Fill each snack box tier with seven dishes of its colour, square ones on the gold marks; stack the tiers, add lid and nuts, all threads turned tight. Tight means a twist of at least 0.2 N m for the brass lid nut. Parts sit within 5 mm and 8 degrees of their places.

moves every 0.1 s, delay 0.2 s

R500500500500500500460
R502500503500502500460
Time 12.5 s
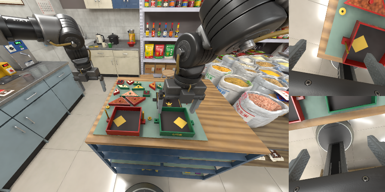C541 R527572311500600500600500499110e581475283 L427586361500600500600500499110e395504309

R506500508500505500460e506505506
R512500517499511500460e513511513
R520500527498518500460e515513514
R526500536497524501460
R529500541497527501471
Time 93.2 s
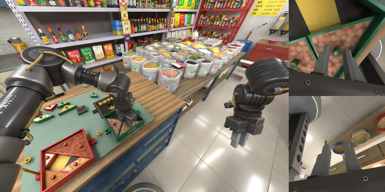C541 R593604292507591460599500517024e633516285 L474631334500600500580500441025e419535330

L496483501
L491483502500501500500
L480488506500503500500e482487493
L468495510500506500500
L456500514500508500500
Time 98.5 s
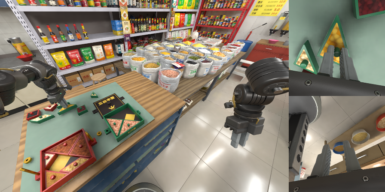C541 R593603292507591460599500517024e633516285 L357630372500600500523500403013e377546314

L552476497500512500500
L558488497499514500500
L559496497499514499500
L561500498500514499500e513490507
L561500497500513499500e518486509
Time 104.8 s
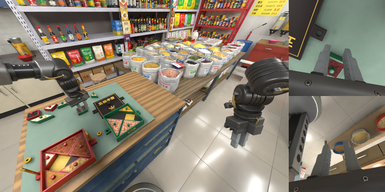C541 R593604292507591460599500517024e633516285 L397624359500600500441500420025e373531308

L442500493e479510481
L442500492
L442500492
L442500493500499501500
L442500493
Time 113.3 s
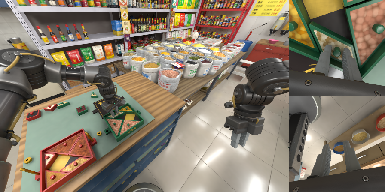C541 R593604292507591460599500517024e633516285 L449631355500600500441500420022e402536326

hold
L500493500
L500486500
L496482501
L488483502
L474489505e484490491
L460496508e475494488
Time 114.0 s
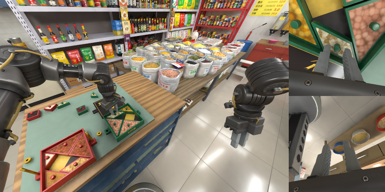C541 R592604292507591460599500517024e633516285 L448626355500600500441500420024e401533325

L449500511e470499486
L442500512e470501485
L440500512e471501484
L441500512e474500484
L441500512
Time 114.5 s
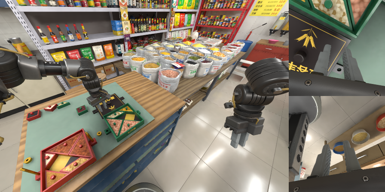C541 R593604292507591460599500517024e633516285 L427624360500600500441500420024e389531318

L441499512
L444499511
L449500510e488510494
L463502507
L478503505
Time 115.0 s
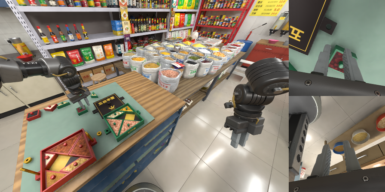C541 R593604292507591460599500517024e633516285 L398624366500600500440500420024e378532312

L490502503
hold
hold
hold
hold
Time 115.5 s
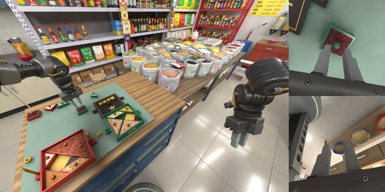C541 R593604292507591460599500517024e633516285 L384625369500600500440500420024e376535311

L500502500
L500504500
L500508500
L500512500
L500514500
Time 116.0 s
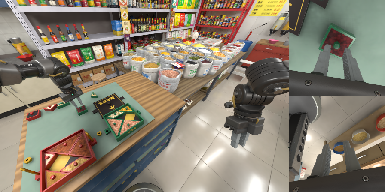C541 R593604292507591460599500517024e633516285 L384625369500600500441500420024e376536312

L500513500
L500510499
L500506500
L500502500
hold
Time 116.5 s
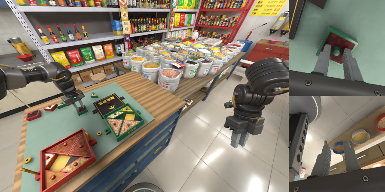C541 R593604292507591460599500517024e633516285 L384632369500600500441500420024e376539312

L500500500500500500476
hold
hold
hold
hold
hold
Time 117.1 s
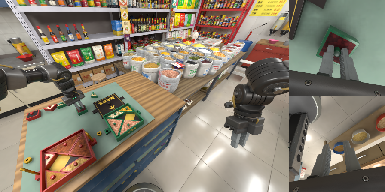C541 R593604292507591460599500517024e633516285 L384632369500600500441500420013e376540313

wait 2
L500494499
L502487499
L509475498500502500500
L518467496500504500500
L532468494500508500500
L544476492499511500500
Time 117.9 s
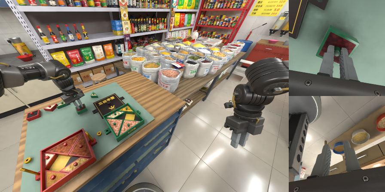C541 R593604292507591460599500517024e633516285 L386627369500600500440500420012e376537312

L552487491499513500500
L556495490500515500500
L556499489500515500500
L556500489500514499500
L557500489499514499500
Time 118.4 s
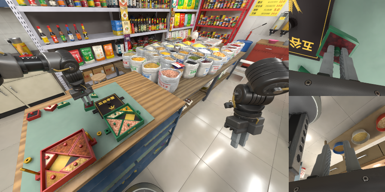C541 R592604292507591460599500517024e633516285 L406617365499600500427499432012e381529313

L557500489499514500500
L556500490500514500500e533493514
L557500490500515499500
L556499489500515499500
L556499489500514500500
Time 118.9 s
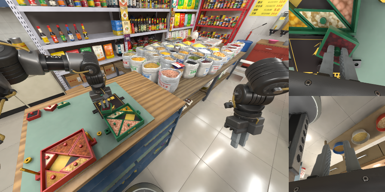C541 R593604292507591460599500517024e633516285 L439617359499600500410499457012e396527321

L552500491500513500500
L545501492500512500500
L533504494500509499500
L520506496500505499500
L509504498
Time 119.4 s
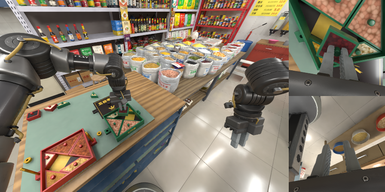C541 R592604292507591460599500517024e633516285 L465617354499600500402499479012e416526327

hold
hold
hold
hold
L500502500
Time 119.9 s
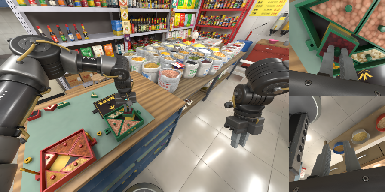C541 R593604292507591460599500517024e633516285 L473618352500600500401500485012e421528328

L499504500
L499507500
L500509500
L501511500
L502510501
